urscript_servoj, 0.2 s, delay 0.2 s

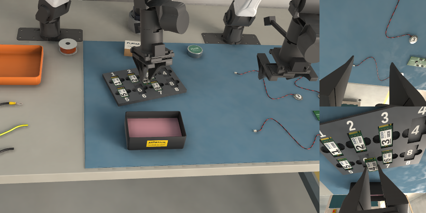R joints 47 17 101 45 101 29, 322 -33 45, 33 8 -94, -28 96 -2, 21. L joints 1 24 77 79 91 0, 397 297 113, 1 2 -100, 2 100 2, 75. Camera 1193 -210 748, -72 19 -67, 14 98 13
servoj([0.8232, 0.2997, 1.7707, 0.7858, 1.7598, 0.5122]) # right
rq_move(183) # right
servoj([0.0217, 0.4207, 1.3414, 1.3731, 1.5945, -0.0032]) # left
rq_move(0) # left

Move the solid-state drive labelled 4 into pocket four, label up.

servoj([0.9874, 0.3811, 1.6549, 0.9128, 1.8247, 0.6732]) # right
rq_move(187) # right
